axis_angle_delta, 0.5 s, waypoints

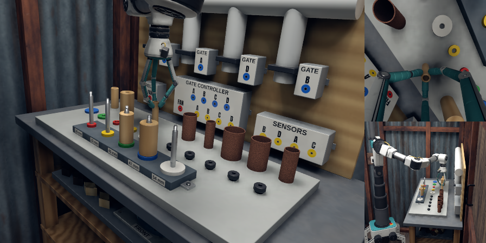R 613 -331 944, 0 0 -100, -5 100 0, 16, tips 0 -12 198, 12 7 199, -14 8 199. Base. Camera -221 -640 1196, 91 24 -32, 28 -96 7

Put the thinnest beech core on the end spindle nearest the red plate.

position: -1.8 1.6 2.9; rotation: 0.12 -0.11 -0.99 0.3; gripper: 0.1; thumb: 0.0 0.9 -0.2; index: -1.3 -0.6 -0.4; middle: 1.3 -0.7 -0.5
base: 0.0 0.1 0.0
